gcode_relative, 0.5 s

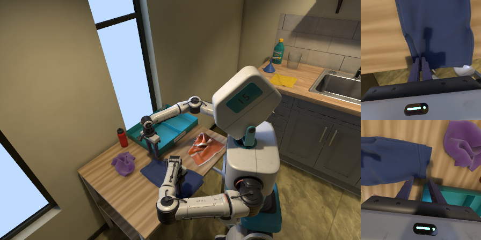R 603 -165 101, -1 0 -100, 88 -48 -1, 50. L 396 41 32, 0 -1 -100, -48 -88 1, 7. Base. Camera 156 739 1132, 21 -76 -62, -97 -21 -7

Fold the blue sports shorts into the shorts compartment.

T2 G91 G1 X1.9 Y14.3 Z0.7 A0.5 B-0.3 C0.0 S5.4
